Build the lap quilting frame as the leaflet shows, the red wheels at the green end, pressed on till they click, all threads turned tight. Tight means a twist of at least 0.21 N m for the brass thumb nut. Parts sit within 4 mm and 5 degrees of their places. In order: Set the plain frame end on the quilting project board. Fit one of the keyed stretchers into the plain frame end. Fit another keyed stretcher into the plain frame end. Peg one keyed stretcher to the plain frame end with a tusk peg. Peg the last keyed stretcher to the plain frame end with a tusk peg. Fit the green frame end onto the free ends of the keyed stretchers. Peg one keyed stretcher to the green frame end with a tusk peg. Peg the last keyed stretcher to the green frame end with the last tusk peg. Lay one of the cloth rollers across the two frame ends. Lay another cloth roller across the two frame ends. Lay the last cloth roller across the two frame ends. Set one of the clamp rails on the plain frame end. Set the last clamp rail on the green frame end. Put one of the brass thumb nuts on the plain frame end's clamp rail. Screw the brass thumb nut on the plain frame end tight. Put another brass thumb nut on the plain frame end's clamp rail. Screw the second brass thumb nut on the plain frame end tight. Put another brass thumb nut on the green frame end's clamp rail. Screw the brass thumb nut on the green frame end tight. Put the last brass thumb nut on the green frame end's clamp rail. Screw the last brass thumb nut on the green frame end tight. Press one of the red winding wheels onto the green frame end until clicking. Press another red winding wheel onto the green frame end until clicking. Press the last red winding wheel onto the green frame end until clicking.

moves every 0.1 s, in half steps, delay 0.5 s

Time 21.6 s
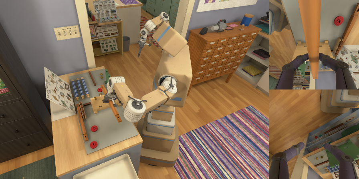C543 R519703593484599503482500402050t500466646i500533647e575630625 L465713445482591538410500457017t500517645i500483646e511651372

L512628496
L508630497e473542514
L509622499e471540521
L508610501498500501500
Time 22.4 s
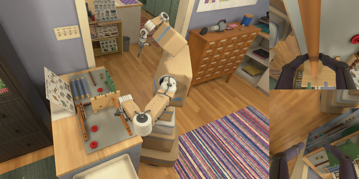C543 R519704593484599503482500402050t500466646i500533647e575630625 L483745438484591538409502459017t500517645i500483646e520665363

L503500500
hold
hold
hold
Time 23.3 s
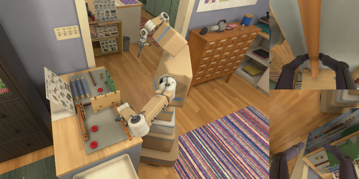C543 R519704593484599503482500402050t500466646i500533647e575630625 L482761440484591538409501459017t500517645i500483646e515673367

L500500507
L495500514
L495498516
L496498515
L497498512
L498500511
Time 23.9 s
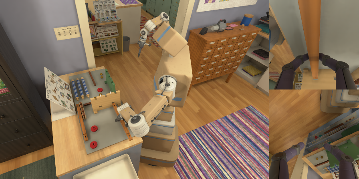C543 R519704593484599503482500402050t500466646i500533647e575630625 L483762440484591538409501459017t500517645i500483646e515673367

hold
hold
hold
hold
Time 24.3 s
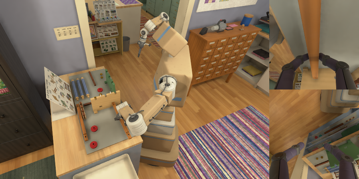C543 R519704593484599503482500402050t500466646i500533647e575630625 L481762444484591538409501459017t500517645i500483646e512673370

hold
hold
hold
L498500514
L491500529
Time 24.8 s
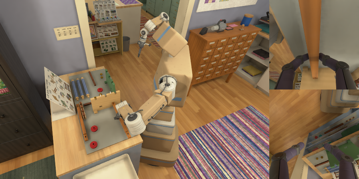C543 R519704593484599503482500402050t500466646i500533647e575630625 L480762445484591538409501459017t500517645i500483646e511674370

L489500533
L490498530501500502500
L493498525
L495498521
L496500515
L497500512
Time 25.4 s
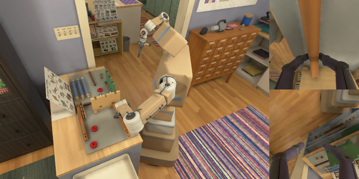C543 R519704593484599503482500402050t500466646i500533647e575630625 L478762449484591538409501459017t500517645i500483646e507674374

L500504507504500502500
L501508502507500503500
L503512498508500504500
L505512496509500506500
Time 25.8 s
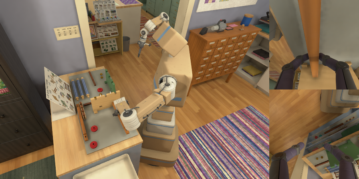C543 R519704593484599503482500402050t500466646i500533647e575630625 L477762454484591538409501459017t500517645i500483646e505675377

L506514495511500505500
L507514493511500505500
L505510494508500504500
hold
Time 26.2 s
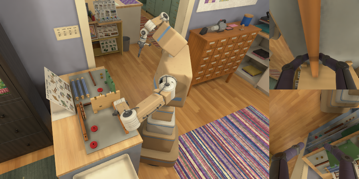C543 R519704593484599503482500402050t500466646i500533647e575630625 L476763455483589541409501459017t500517645i500483646e505676378

hold
hold
Lt500485494i500525489
Lt500499500i500501500
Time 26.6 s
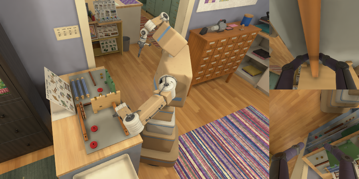C543 R519704593484599503482500402050t500466646i500533647e575630625 L476766454480585548409501459017t500517645i500483646e509679374

Lt500502500i500498500
Lt500504500i500496500
Lt500510499i500490499
Lt500513500i500487499
Lt500509500i500491500
hold
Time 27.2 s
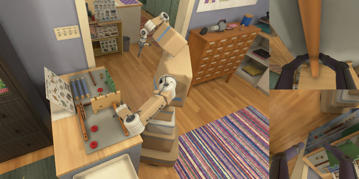C543 R519704593484599503482500402050t500466646i500533647e575630625 L476766454479585548409501459019t500518646i500483647e510679373

hold
hold
hold
hold
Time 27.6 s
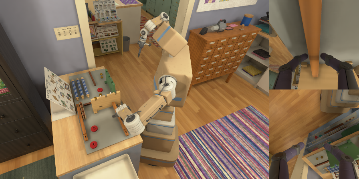C543 R519704593484599503482500402050t500466646i500533647e575630625 L476766454479585548409501459036t500527645i500474646e510679373

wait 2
L505488494
L512468482
L509454464500498500500
L499450444499494498500
L484456423496490498500
L466466406495484496500
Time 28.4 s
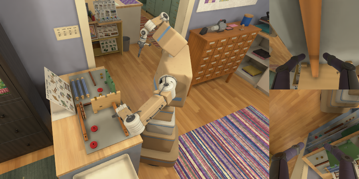C543 R519704593484599503482500402050t500466646i500533647e575630625 L476765454479585548409501459045t500531646i500469647e510679372

L454474392495480496500e521478485
L451482388495480496500e515482489
L451488388495480496500e505490496
L451494388495480496500e494496502
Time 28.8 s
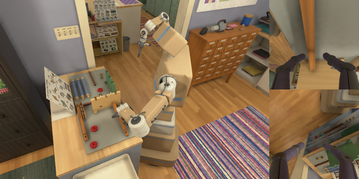C543 R519704593484599503482500402050t500466646i500533647e575630625 L476755443478586546410501456045t500531646i500469647e519673365

L453498391496480498500
L451500388496478498500
L452500389494478499500
L452498389494478499500
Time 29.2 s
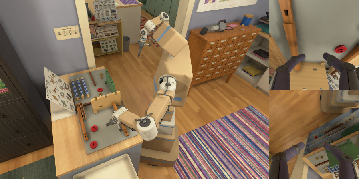C543 R519704593484599503482500402050t500466646i500533647e575630625 L465751419474588540418502443045t500531646i500469647e527669359

L455500394496478498500
L457500400496480498500
L463498415494482499500
L474498437496486501500
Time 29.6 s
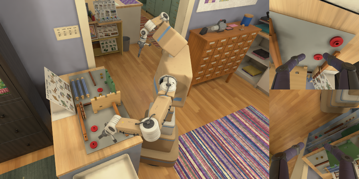C543 R519704593484599503482500402050t500466646i500533647e575630625 L456751398471589535426502433045t500531646i500469647e529668358

L489498464496492501500
L498500487
hold
hold
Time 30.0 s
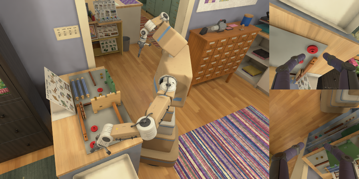C543 R519703593484599503482500402050t500466646i500533647e575630625 L445751374467590528438502422045t500531646i500469647e523668361

hold
L507498503
hold
L506498505
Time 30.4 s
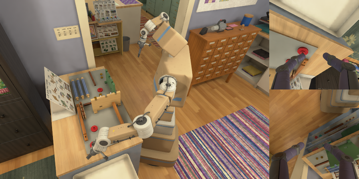C543 R519703593484599503482500402050t500466646i500533647e575630625 L442751369466591525440500420045t500531646i500469647e521669363

hold
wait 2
B499501497
B498502487
B497504472
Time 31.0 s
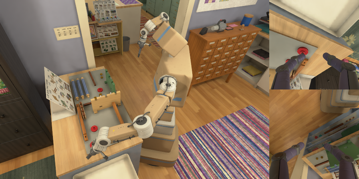C543 R519703593484599503482500402050t500466646i500533647e575630625 L442751369466591525441500420045t500531646i500469647e521669363

B495507457
B493510445
B492511436
B491512428
B491512425
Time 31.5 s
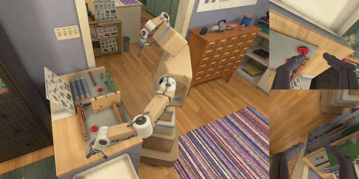C543 R522703593484599504479500402050t500466646i500533647e581630624 L439751372467591526439500421045t500531646i500469647e516669364

B491512425
B491512428
B491511433
B493510443
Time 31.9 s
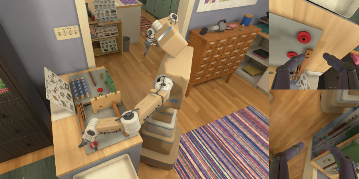C543 R539703596484599506466500406050t500466646i500533647e599630619 L426751389471591530428500431045t500531646i500469647e502669369

B494508456
B496505468
B498502484
hold
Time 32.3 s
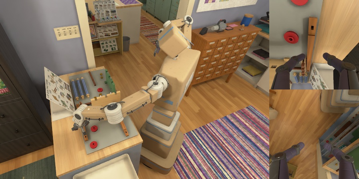C543 R565704597486599509446500416050t500466646i500533647e628630606 L409751419478591536415500448045t500531646i500469647e480669383

hold
hold
R506500498 L509522496
L510544493
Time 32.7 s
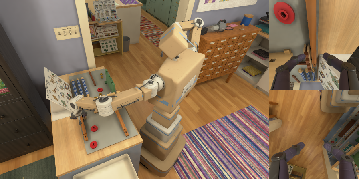C543 R582703594487599511435500424050t500466646i500533647e646630594 L403751439483591539408500460045t500531646i500469647e467669395

L510550493500498500500
L508538494
L509522496
hold
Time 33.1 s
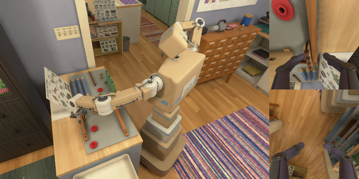C543 R582704594488599511435500424050t500466646i500533647e646630594 L402751440483591539408500461045t500531646i500469647e467669395

hold
hold
hold
hold
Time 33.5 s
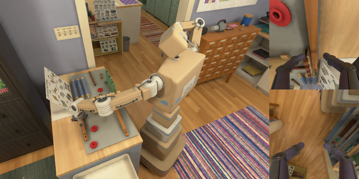C543 R582704594488599511435500424050t500466646i500533647e646631594 L403760438483591538408500460045t500531646i500469647e467672396

L506498501
L504498502
hold
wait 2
L506512505
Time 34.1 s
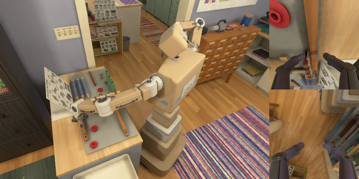C543 R582704594488599511435500424050t500466646i500533647e646631594 L403761438483591538408500460045t500531646i500469647e467673396

L504528512
L503534515
L501534514
L502530513
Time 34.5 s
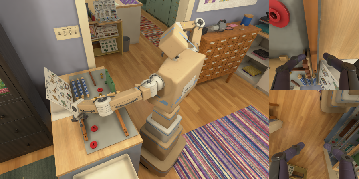C543 R582704594488599511435500424050t500466646i500533647e646631594 L403761439483591538408500460045t500531646i500469647e467673396

L505524511
L506514505
hold
hold
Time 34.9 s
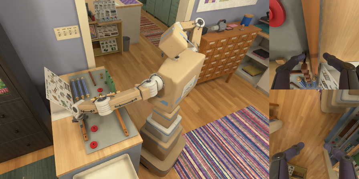C543 R582704594488599511435500424050t500466646i500533647e646631594 L402768441483591538408500460045t500531646i500469647e465677401

hold
Lt500496500i500505500
hold
Lt500496500i500505500
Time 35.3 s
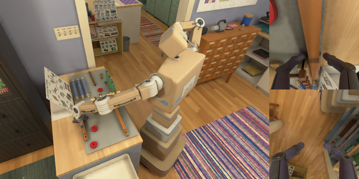C543 R582704594487599511435500424050t500466646i500533647e646631594 L401771443483591539408500460045t500531646i500469647e465679404

Lt500496500i500505500
Lt500496500i500505500
Lt500496500i500505500
Lt500496500i500505500
Lt500496501i500505500
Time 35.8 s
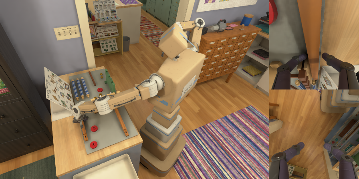C543 R582704594487599511435500424050t500466646i500533647e646631594 L401771443483591538408500460037t500527646i500474647e465679404

Lt500496501i500505500
Lt500496500i500506500
Li500500499
Lt500488495i500517493
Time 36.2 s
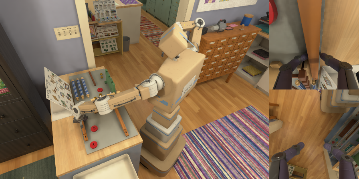C543 R582704594488599511435500424050t500466646i500533647e646631594 L401771443483591538408500460027t500523646i500479647e465679404

Lt500477489i500532483
Lt500470484i500543473
L510486500
L510466500
L511444502
L513426508
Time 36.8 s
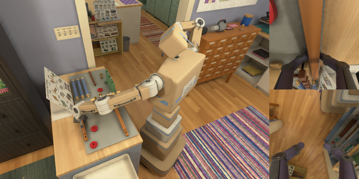C543 R582704594488599511435500424050t500466646i500533647e646631594 L401771443483591538408500460020t500519646i500482647e465679404

L522414516502502499500
L530406528502506499500
L536400533500506500500
L539398536500506500500
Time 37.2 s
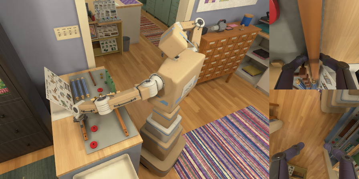C543 R582704594488599511435500424050t500466646i500533647e646631594 L401769443483591538408500460017t500517645i500484646e465677402

L541398539502506499500
L543400543502508499500
L550414548502508499500
L557438555502510499500e485474531
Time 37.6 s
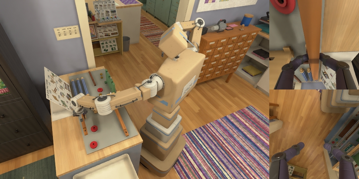C543 R582704594488599511435500424050t500466646i500533647e646631594 L405749447484590539408500462017t500517645i500484646e468667394

L554464555503510498500
L544482544503508498500
L531496529
R502500496
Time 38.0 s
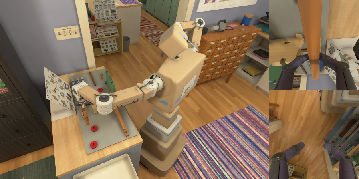C543 R582704594488599511435500424050t500466646i500533647e646631594 L411731454485590540406499465017t500517645i500484646e469663392

L508498501
L506498498
hold
R505500496
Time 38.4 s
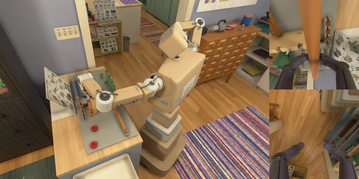C543 R582704594488599511435500424050t500466646i500533647e646631594 L421722466488590542404500471017t500517645i500484646e468660393

hold
L506500498
hold
hold
hold
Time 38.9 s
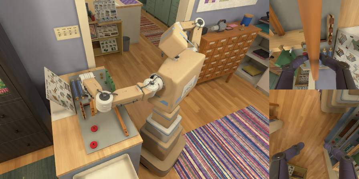C543 R582704594487599511435500424050t500466646i500533647e646631594 L422722467488590543404501471017t500517645i500484646e468660393

B497502504
B488506517
B475512535
L507498490501500502500 B464518551
B458521560
B456521563
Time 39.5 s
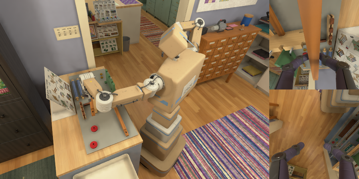C543 R582704594487599511435500424050t500466646i500533647e646631594 L422722466488590543404501471017t500517645i500484646e469660392

B459519557
B469515544
B482509526
hold
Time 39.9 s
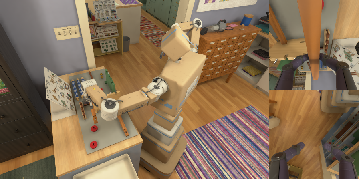C543 R574704582486599510444500417050t500466646i500533647e637631588 L430722437483590541408500461017t500517645i500484646e488660364

L502498506
hold
hold
hold
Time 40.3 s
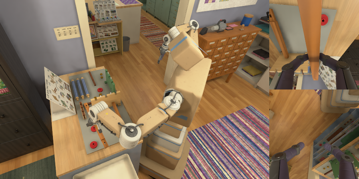C543 R566703564485599508456501410050t500466646i500533647e628631581 L444722401477589539414500449017t500517645i500484646e506660342

hold
hold
hold
hold
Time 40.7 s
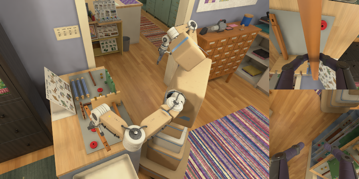C543 R564704564485599507457500410050t500466646i500533647e627631580 L445722399477590538415500447017t500517645i500484646e509660340

hold
R504500499 L513520515500502500500
L522544534501504502500
R504502499 L531566549501506502500
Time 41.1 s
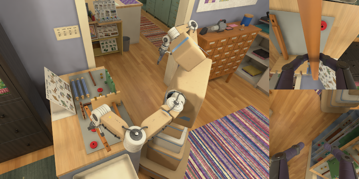C543 R565704563485599508457500410050t500466646i500533647e627631580 L445722398477590538415500447017t500517645i500484646e509660339

L534574557503508500500
L537582562503510500500
L537584562503510500500
L537582562501508502500
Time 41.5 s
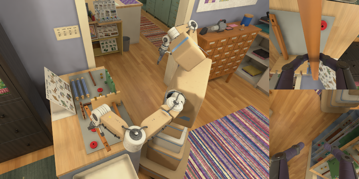C543 R565704563485599508457500410050t500466646i500533647e627631580 L446724399477590538415500447017t500517645i500484646e509661339

L536580560501508502500
L530578555503506500500
L521572546503506500500e466536559
L511558532e469528557
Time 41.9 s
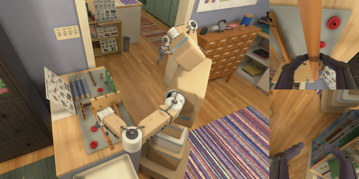C543 R565704564485599508457500410050t500466646i500533647e627631580 L452741412479589540412501453017t500517645i500484646e505667343

L502542520
L500522507
hold
hold
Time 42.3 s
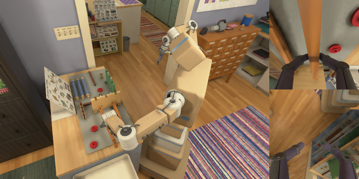C543 R565704564485599507457500410050t500466646i500533647e627631580 L458758424481589542409501458017t500517645i500484646e500674351

hold
hold
hold
hold
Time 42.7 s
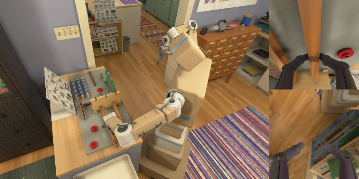C543 R565704564485599507457500410050t500466646i500533647e627631580 L458766429482588543409501459017t500517645i500484646e499677354

L502498496
hold
L503498498
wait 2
L500498507
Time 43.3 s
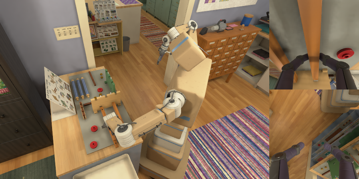C543 R565704564485599507457500410050t500466646i500533647e627631580 L458766428481588543409501459017t500517645i500484646e499677354

L498498514
L496498515500500503500
L497498512
L498498511
L498498511
hold
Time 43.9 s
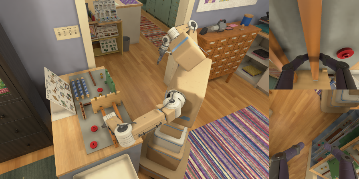C543 R565704564485599507457500410050t500466646i500533647e627631580 L458766430481588543409501459017t500517645i500484646e498677355

hold
hold
hold
hold
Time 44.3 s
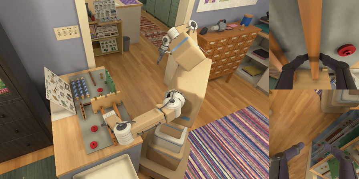C543 R565704564485599507457500410050t500466646i500533647e627631580 L456766433480588543409500459017t500517645i500484646e497677358

hold
L506500498
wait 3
L497498512
L490496527
L489496535
